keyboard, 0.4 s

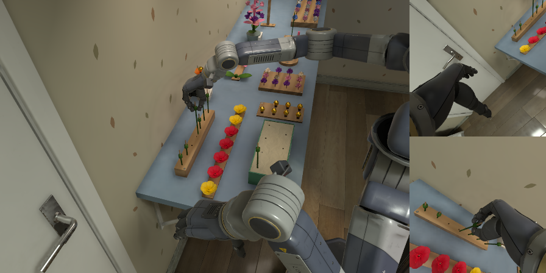R -77 686 882, 0 100 0, -95 0 32, 8, tips 14 34 125, 24 56 126, 6 58 125, -10 41 65, -21 39 58. L -18 569 314, 0 100 0, 84 0 -54, 96, tips 15 12 123, 21 -106 124, 4 -106 125, -13 -107 122, -28 -104 102. Base. Camera 872, -4 69 73, 100 6 0

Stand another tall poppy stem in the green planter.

R> d69 r21 s35 x4
